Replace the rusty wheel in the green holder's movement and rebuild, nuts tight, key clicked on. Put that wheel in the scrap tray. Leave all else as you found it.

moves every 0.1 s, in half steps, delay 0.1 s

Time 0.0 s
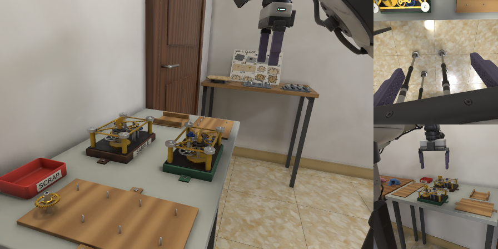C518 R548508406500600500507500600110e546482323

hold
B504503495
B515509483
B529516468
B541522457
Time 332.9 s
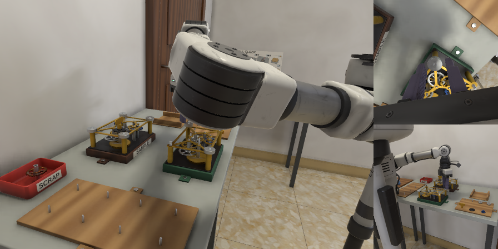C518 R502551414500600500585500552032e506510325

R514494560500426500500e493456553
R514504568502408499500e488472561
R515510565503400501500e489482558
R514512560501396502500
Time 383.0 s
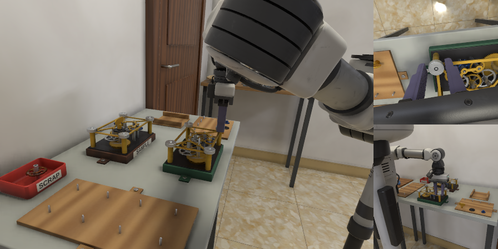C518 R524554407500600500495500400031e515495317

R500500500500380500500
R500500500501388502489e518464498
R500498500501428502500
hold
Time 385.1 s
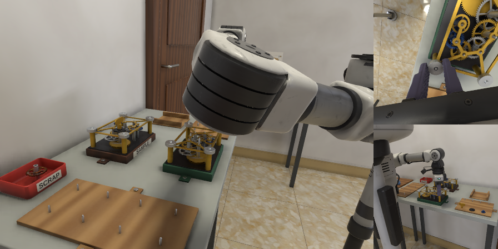C518 R523554406499600500401499485024e509510319

R502502503499622498500e499496503
R505502504500622500500e497508502
R504502502500622500500e502494499
R504502502499624498500e498502501
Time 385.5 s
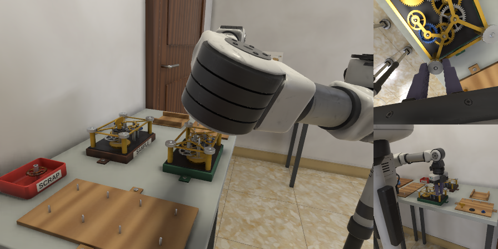C518 R523554407499600500426500568024e509510319

R504502502499624498500e500498500
R503502501499622498500e498506501
R503502501499622498500e500500500
R503502501499622498500e498506504
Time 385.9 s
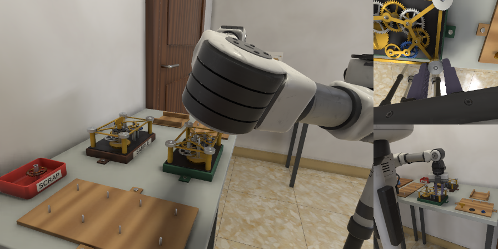C518 R523554407499600500507500600024e509510319

R503502501499622498500e502494499
R504502502499624498500e498502501
R504502502500614500510
R504502502500572500507
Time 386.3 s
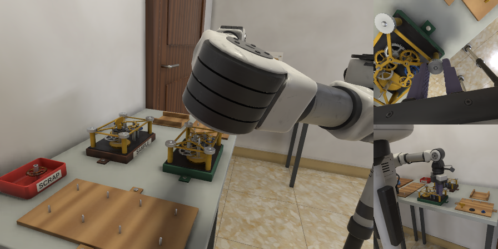C518 R523554407500600500582500557024e509510319

R504502502499528498500
hold
R500500500500502500500
hold
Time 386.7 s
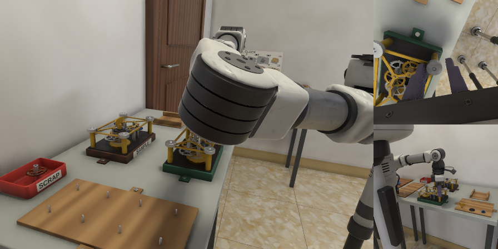C518 R524554407500600500596500527031e508513320

hold
hold
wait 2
R500500500500450500500
R500500500500400500500
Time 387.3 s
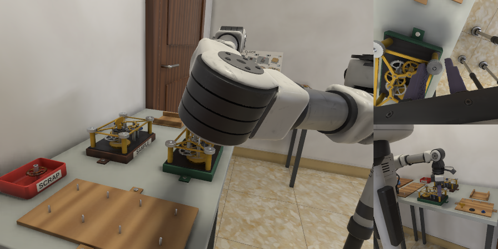C518 R524554407500600500595500531031e508513320

R500500500500380500500
R500500500502380499500
R500500500503380501500
R499500498500380500500e523442494
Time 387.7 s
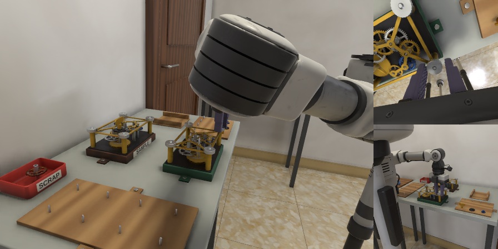C518 R524554407500600500537500593031e511504318

R500498500500380500500e517456496
R500498500502380499500e509482499
R500500500502380499500e499504498
R500502500500378500500e500498500
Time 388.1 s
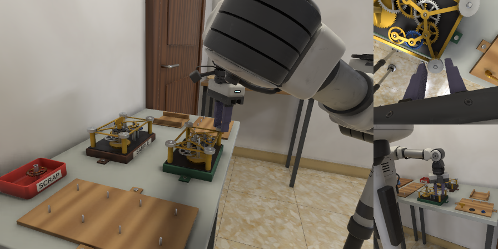C518 R524554407500600500451500587031e515495317

R500500500500378500500e500502500
R500500500500380500500e501500497
R500500500500380500500e499502498
R500500500500380500500e503492498
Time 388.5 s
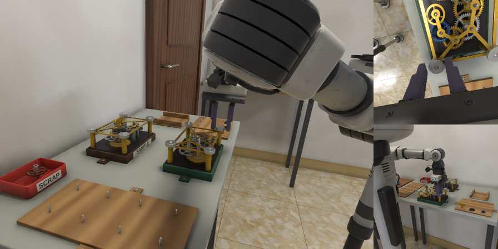C518 R524554407500600500401500516031e515496317

R500500500501380502500e503494498
R500500500501380502500e499502498
R500500500502380499500e502498499
R500500500502378499500e500502500
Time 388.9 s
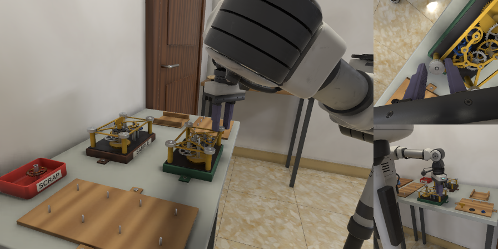C518 R524554407500600500426500433031e515495317

R500500500500378500500e501496502
R500500500500380500500e498502501
R500500500500380500500e498502501
R500500500500380500500e500498500
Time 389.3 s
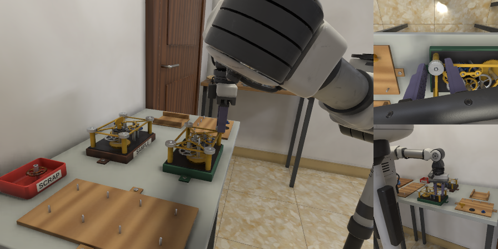C518 R524554407500600500506500400031e515495317

R500500500500380500500e498502501
R498500501500388500489e502498499
R498500501500428500500
R500500500
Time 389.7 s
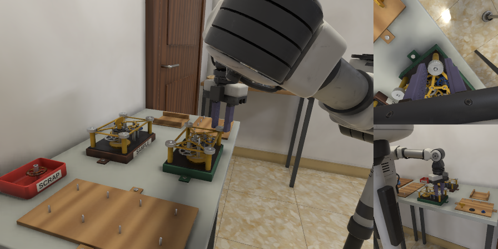C518 R524554407500600500578500437031e515495317

R502500499500496500500
R502500499
hold
R502500499500508500495
R502500499500550500500
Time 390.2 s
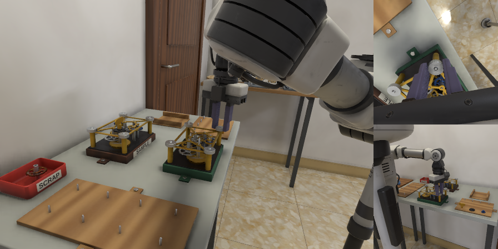C518 R524554407500600500581500441024e516493317

R502500499500596500500e479550502
R502500499500618500500
R503500501500622500500
R501500502500622500500e480556509
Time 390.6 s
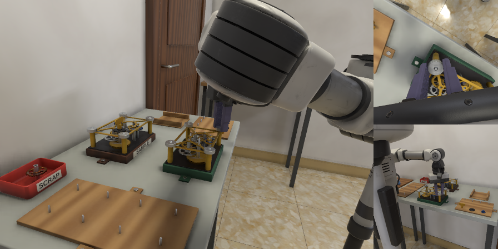C518 R524554407500600500536500407024e512501317

R501500502500620500500
R501500502500620500500e493520504
R501500502500622500500e498506501
R501500502500622500500e502496499
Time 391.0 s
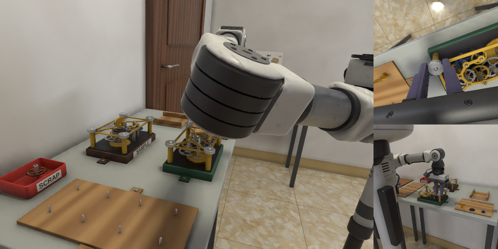C518 R524554406500600500449500414024e509510319

R501500502500620500500e499502503
R502500503500620500500e501494502
R502500503500622500500e498504504
R502500503499622498500e500494500
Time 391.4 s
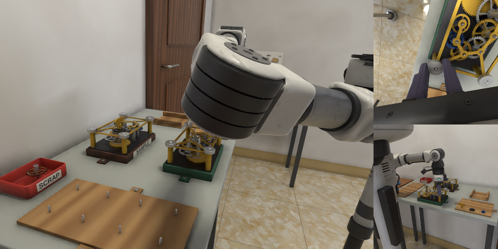C518 R523554406499600500401499486024e509510319

R504500502499622498500
R504500502500620500500e502494499
R504500502500620500500e499500503
R504500502499622498500e501494497
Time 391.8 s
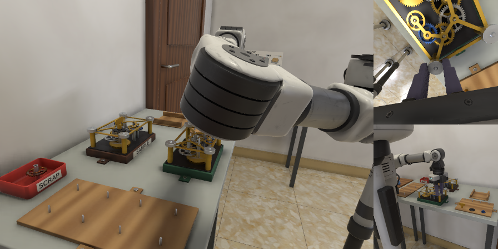C518 R523554406499600500427500569024e509510319

R504500502499622498500e498502501
R504500502499620498500e500496500
R504500502499622498500e497506499
R504500502499622498500e500496500
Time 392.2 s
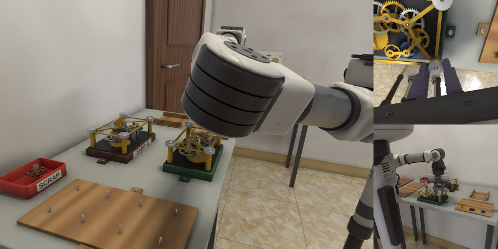C518 R523554407499600500508500600024e509510319

R504500502499620498500e497506502
R503500501500620500500e500502500
R503500501500614500510e500502500
R503500501499572498507
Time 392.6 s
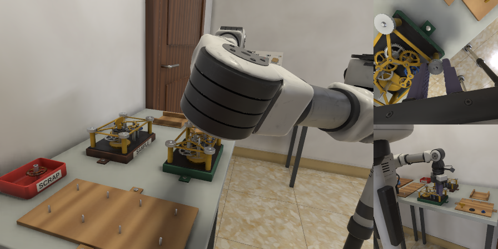C518 R523554407499600500583500556024e509511319

R503500501499526498500
R504500502500504500500
hold
R500500500
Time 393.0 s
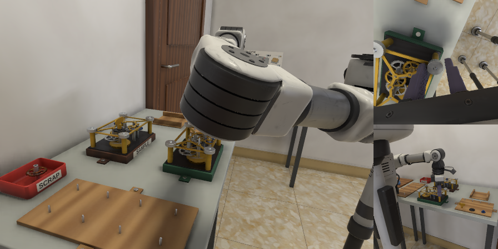C518 R524554407500600500596500527031e509511319

R499500498500492500500
R500500500500450500500
R500500500500406500500
R500500500502384499500e519448489
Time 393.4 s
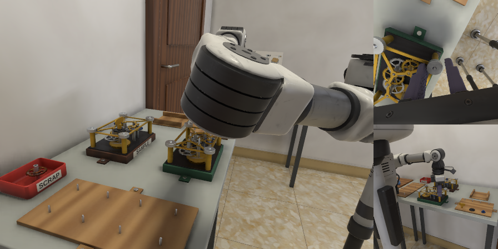C518 R524554407500600500591500541031e509510319

R500500500502380499500
R499500498500378500500
R500500500500378500500
R500500500502380499500e509480496
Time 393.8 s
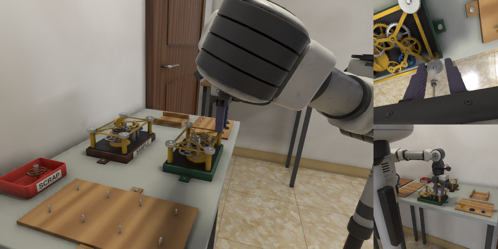C518 R524554407500600500526500596031e513498317

R500500500502380499500e499506498
R500500500500380500500e498502501
R500500500500380500500e497506499
R500498500501380502500e501500497
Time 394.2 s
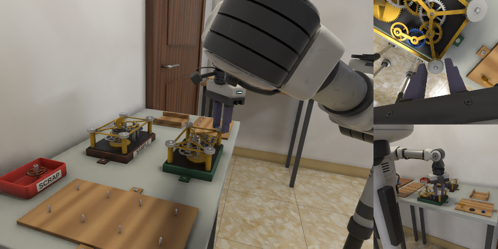C518 R524555407500600500441500581031e515495317

R500500500500380500500e499502498
R500500500500378500500e504490499
R500500500502378499500e502500499
R500500500500380500500e499500496
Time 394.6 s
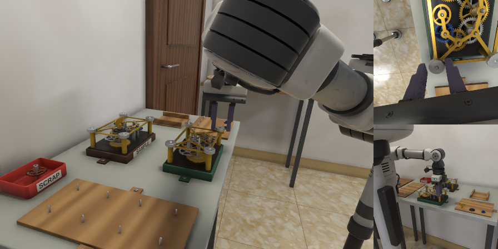C518 R524554407500600500400500505031e515495317

R500500500500380500500e500496500
R500500500500380500500e500502500
R500500500501380502500e502498499
R498500501501380502500e498504501
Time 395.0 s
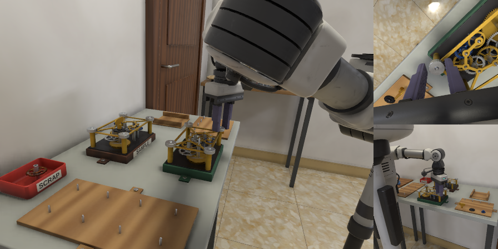C518 R524554407500600500434500425031e515495317

R500500500500378500500e500498500
R500500500502378499500e501500502
R500500500500380500500e497504499
R500500500500380500500e500498500
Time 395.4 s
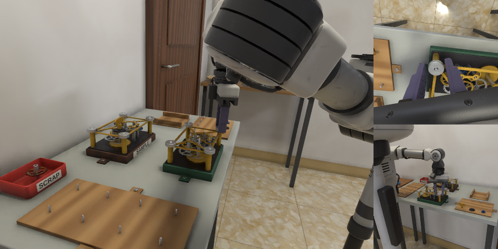C518 R524554407500600500518500402031e515495317

R500500500500388500489
R500500500500428500500
hold
hold
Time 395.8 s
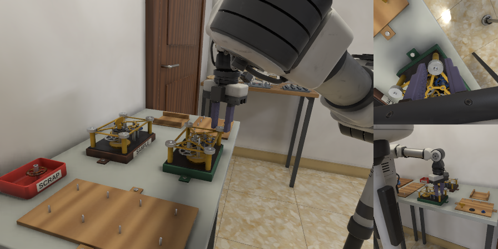C518 R524554407500600500580500440031e516491317

hold
R502500499500500500500
hold
R502500499500500500495
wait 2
R502500499500550500500
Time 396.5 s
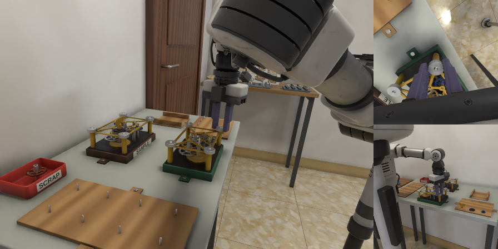C518 R524554407500600500581500441024e517491317

R502500499500600500500e478552500
R502500499500620500500
R500500500500622500500
R500500500500622500500e480556509
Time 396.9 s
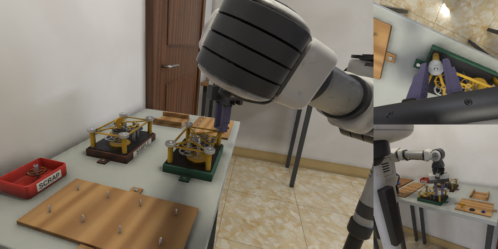C518 R524554407500600500525500403024e513499317

R501500502500620500500
R501500502500620500500
R501500502500620500500e495516503
R501500502500622500500e498506504
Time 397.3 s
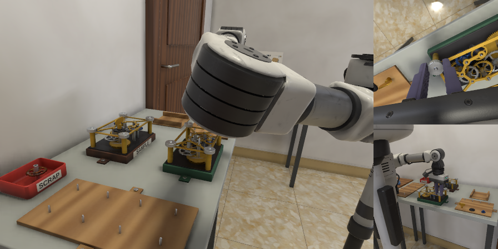C518 R524554406500600500440500420024e509510319

R501500502500622500500e501496502
R502500503500620500500e498504504
R502500503500620500500e501494502
R502500503500622500500e499498503
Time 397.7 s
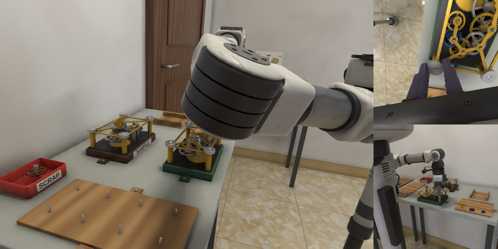C518 R523554406500600500400500497024e509511319

R504500502500622500500e501494502
R504500502499622498500e497504499
R504500502499620498500e500496500
R504500502499620498500e498502501
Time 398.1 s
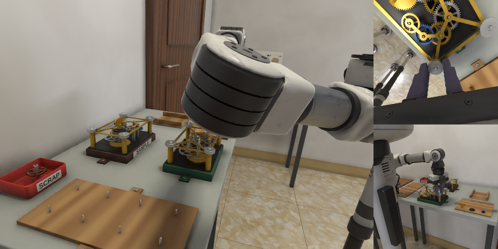C518 R523554407499600500436500576024e509510319

R504500502500622500500e500498500
R504500502500622500500e497508499
R503500501499620498500e500498500
R503500501499620498500e498504501
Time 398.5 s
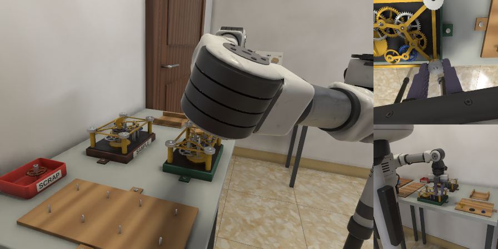C518 R523555407499600500519500598024e509511319

R503500501500620500500e502496499
R504500502500622500500e499500503
R504500502500614500510
R504500502499572498507
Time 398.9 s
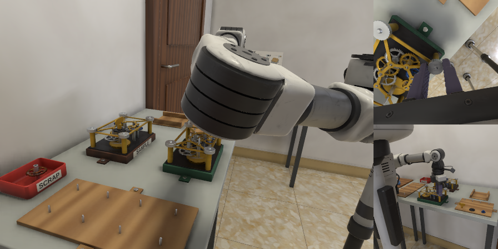C518 R523555407499600500588500547024e509511319

hold
R503500501500504500500
hold
hold
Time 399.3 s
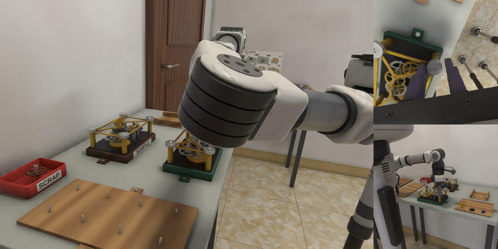C518 R524555407500600500596500527031e508514320

R500500500500490500500
R500500500500450500500
R500500500500406500500
R500500500500384500500
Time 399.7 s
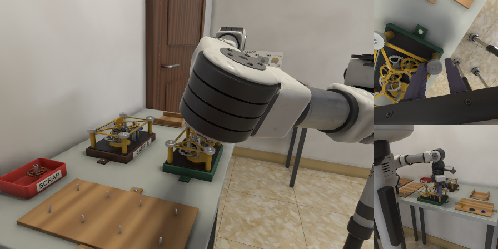C518 R524555407500600500587500550031e509512319

R500500500502380499500
R500500500502380499500
R500500500500380500500e522442493
R500500500500380500500
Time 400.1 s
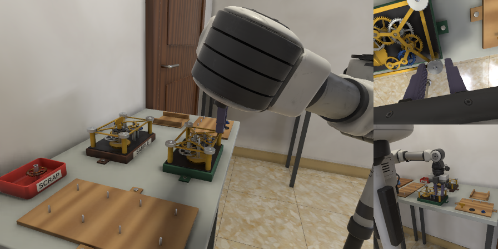C518 R524555407500600500516500599031e512502318

R500500500500378500500e509478496
R500498500502378499500e501502497
R498500501503380501500e501502497
R500500500501380502500e497506499
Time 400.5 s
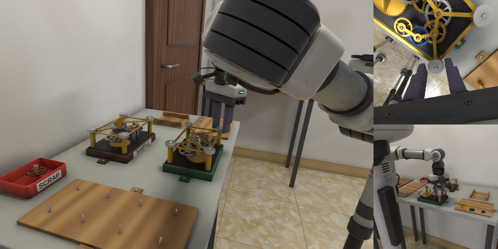C518 R524555407500600500432500574031e515496317

R500500500500380500500e501496502
R500500500502380499500e501500502
R500500500500380500500e503492501
R500500500500380500500e498502501
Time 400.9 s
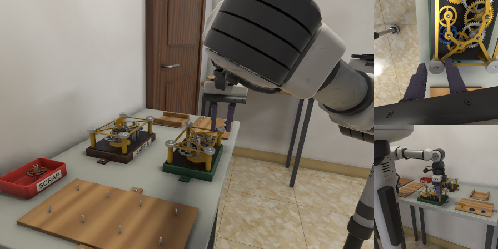C518 R524555407500600500400500494031e515495317

R500500500500378500500e501498497
R500500500502378499500e501502497
R500500500500380500500e499502498
R500500500500380500500e501498502
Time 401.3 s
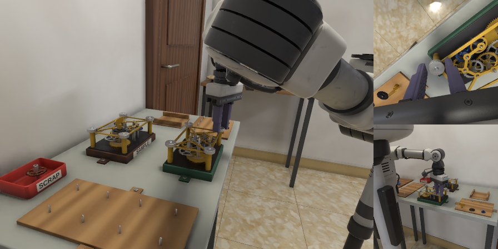C518 R524555407500600500443500418031e515495317

R500500500500380500500e498504501
R500500500501380502500e502498499
R500500500501380502500e500502500
R500500500500378500500e507484500
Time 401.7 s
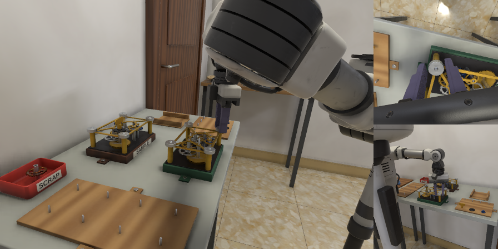C518 R524555407500600500528500404031e515495317

R500500500502386499482
R500500500500430500500
R500500500500474500500
hold
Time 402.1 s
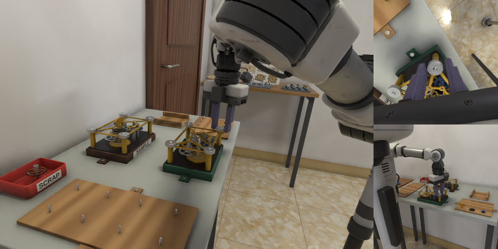C518 R524555407499600500580501441026e517490317

hold
hold
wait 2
R502500499499546498500
R502500499499592498500e477548501
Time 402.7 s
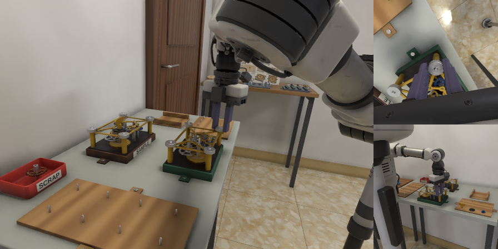C518 R524555407500600500579501438024e518490317

R502500499499608498500
R500500500500608500500
R500500500498610501500e478552507
R500500500498610501500
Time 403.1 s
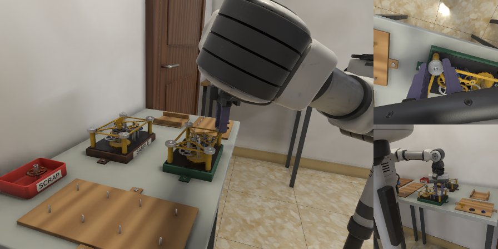C518 R524555407500600500511500401024e513500317

R501500502500610500500
R501500502500610500500
R501500502500610500500e496512505
R501500502500610500500
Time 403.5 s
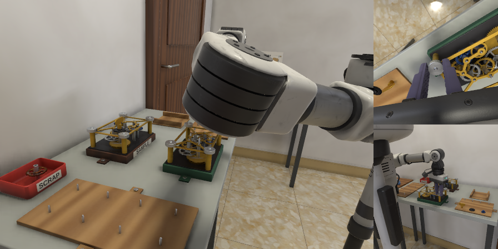C518 R524555406500600500435500424023e510510318

R502500503498610501500e498498504
R502500503498610501500e497498507
R502500503500610500500e498504504
R502500503500610500500e501494502
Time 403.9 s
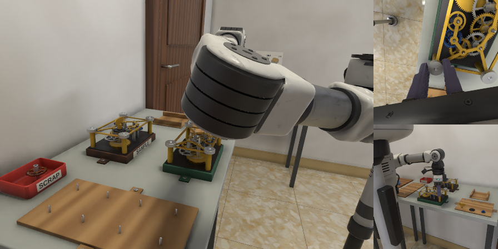C518 R523555406500600500400500495023e509510319

R503500505500610500500e499494503
R503500505500610500500e501490502
R505500504500610500500
R505500504500610500500e500498500
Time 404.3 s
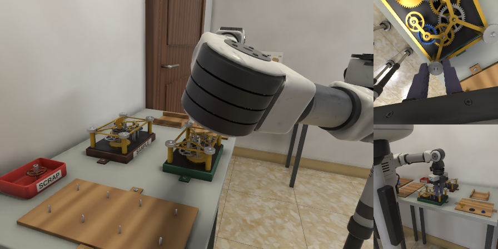C518 R523555406499600500428500569023e509510319

R505500504501610497500e500500500
R507500503501608497500e502496499
R506498501499598498500e500496500
R506498501499586498500
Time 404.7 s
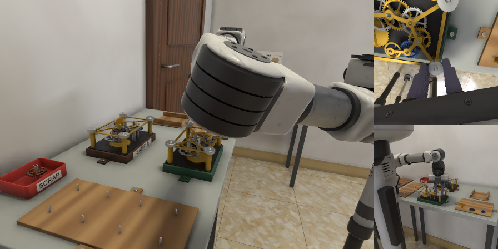C518 R523555407499600500499500600023e509510319

R506498501499574498500e495512503
R506498501499566498500e503484498
R506498501499552498500
R506498501499538498500
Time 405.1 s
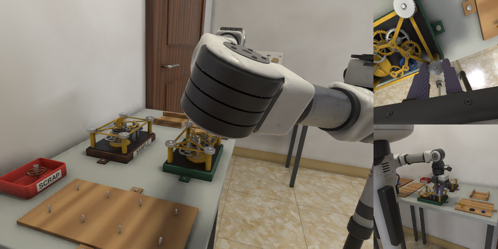C518 R523555407499600500550500587023e509510319

R506498501499522498500
hold
hold
R504498499500522500500
